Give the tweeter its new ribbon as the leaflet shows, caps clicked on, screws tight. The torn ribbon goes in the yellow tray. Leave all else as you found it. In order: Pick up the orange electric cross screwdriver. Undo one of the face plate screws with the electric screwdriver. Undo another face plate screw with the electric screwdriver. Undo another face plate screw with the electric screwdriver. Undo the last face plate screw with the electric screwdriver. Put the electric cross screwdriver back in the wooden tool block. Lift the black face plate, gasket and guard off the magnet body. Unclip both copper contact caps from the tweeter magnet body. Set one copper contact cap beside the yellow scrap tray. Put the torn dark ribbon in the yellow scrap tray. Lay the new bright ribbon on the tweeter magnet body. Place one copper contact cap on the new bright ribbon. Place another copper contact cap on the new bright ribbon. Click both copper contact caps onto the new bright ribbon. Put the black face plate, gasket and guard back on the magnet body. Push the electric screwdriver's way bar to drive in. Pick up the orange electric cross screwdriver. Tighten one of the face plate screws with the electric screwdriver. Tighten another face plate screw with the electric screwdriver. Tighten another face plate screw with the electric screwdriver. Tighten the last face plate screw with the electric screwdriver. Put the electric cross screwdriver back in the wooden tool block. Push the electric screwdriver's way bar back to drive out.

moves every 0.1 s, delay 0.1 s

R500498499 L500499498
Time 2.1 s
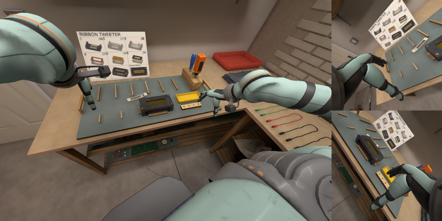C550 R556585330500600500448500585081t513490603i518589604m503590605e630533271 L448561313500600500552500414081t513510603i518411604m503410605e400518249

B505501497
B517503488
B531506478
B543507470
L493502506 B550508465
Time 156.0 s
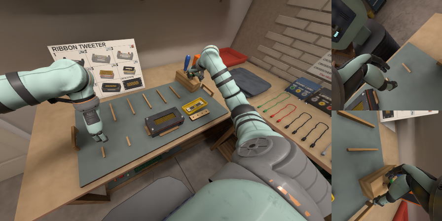C550 R556593397543587524428517567066t513500605i518578606m504579605e590580317 L451591298487597521450475583037t513485604i518436605m503435606e401535255

R504500502
R501499500
R493494494
R486488490500501501500
R486485492498502504500e491498506
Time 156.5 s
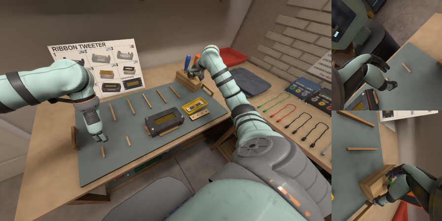C550 R554591396543587524428517568066t513500605i518578606m503578605e590580317 L451591298487597521450476583037t513485604i518436605m503435606e401535255

R489484497497503507500
R492483503496505511500
R495483507495506513500
R495483509494506514500
R495483509494506514500
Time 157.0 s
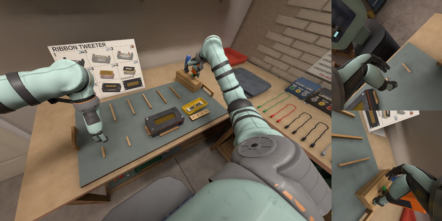C550 R549583398526596512432509573066t513500605i518578606m503578605e585576322 L451591298487597521450475583037t513485604i518436605m503435606e401535255

R495483508495506514500
R496483507495506514500
R499485508496505512500
R504488510497504510500
R511492511498503506500
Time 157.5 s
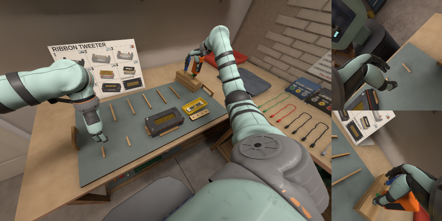C550 R548576403502600501439501579066t513500605i518578606m503578605e581570326 L451591298487597521450475583037t513485604i518436605m503435606e401535255

R517495513
R519497512
R517498510501500500500
R510498505
hold
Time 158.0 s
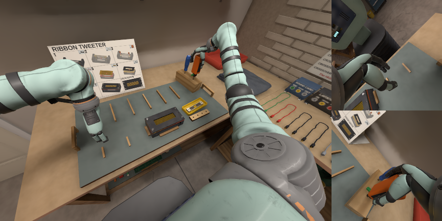C550 R556576410500600500439500580066t513500605i518578606m503578605e580565328 L451591298487597521450475583037t513485604i518436605m503435606e401535255

hold
hold
R488497489t500497500i500503500m500503500
R478498480501498500500
R484500480504494499500t500498500e503518493
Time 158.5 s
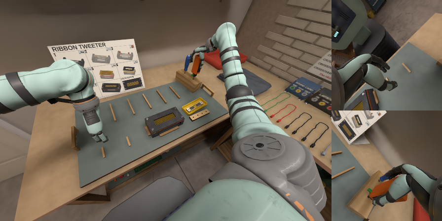C550 R551576406500600501439499579070t512498605i518581606m503581605e581568327 L451591298487597521450476583037t513485604i518436605m503435606e401535255

R496502485508490498500e505518492
R504504489510488497500
R508505491511487497500
R508505491511486497500
R508505490512486497500
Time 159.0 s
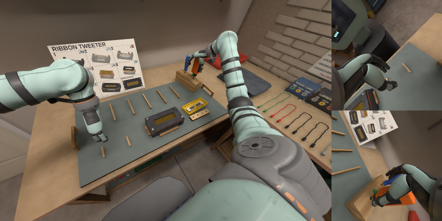C550 R553578401503598521422489562071t512497605i518581606m503581605e586577321 L451591298487597521450475583037t513485604i518436605m503435606e401535255

R508505490512486497500
R508505491511486496500
R508505491511486496500
R508506491511487497500
R508505492512487497500e499515490
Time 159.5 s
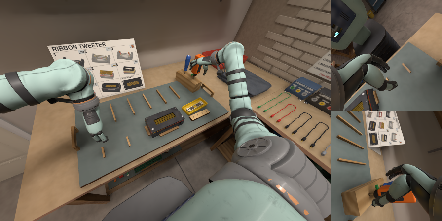C550 R558582397501590543408484536071t512497605i518581606m503581605e591586313 L451591298487597521450476583037t513485604i518436605m503435606e401535255

R507505493512486497500e497513492
R506504496511486496500e497510494
R504503499511487496500
R502503501512487497500
R500503503512486497500
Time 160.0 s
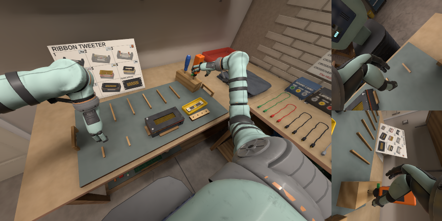C550 R560585397492579561402484507071t512497605i518581606m503581605e589591310 L451591298487597521450476583037t513485604i518436605m503435606e401535255

R500502504512486496500
R501502504512487496500
R501502504512487497500
R500501504512486497500
R500501505512487496500
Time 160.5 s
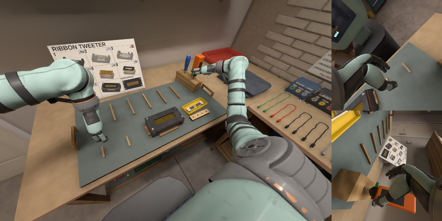C550 R560586401478564574403492478071t512497605i518581606m503581605e587591312 L451591298487597521450475583037t513485604i518436605m503435606e401535255

R501502505512487496500
R501502504511487496500
R501501504511487497500
R501502505512486497500
R501502505512487497500
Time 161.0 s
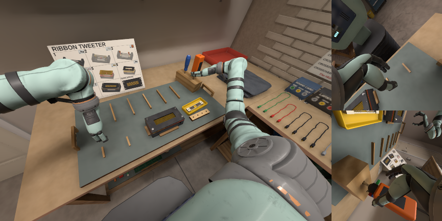C550 R560588404461548579412506453071t512497605i518581606m503581605e584588316 L451591298487597521450475583037t513485604i518436605m503435606e401535255

R501501504511489497500
R501500503509491497500
R500499501505495498500
hold
hold
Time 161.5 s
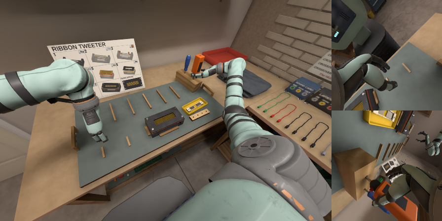C550 R560589406452540578419516443071t512497605i518581606m503581605e583584319 L451591298487597521450475583037t513485604i518436605m503435606e401535255

R497501502t500501500i500499500m500499500
R495503506t500504500i500498500
R495503506t500502500i500499500m500498500
R496502505t500504500i500496500m500495500
R497500502t500503500m500495500
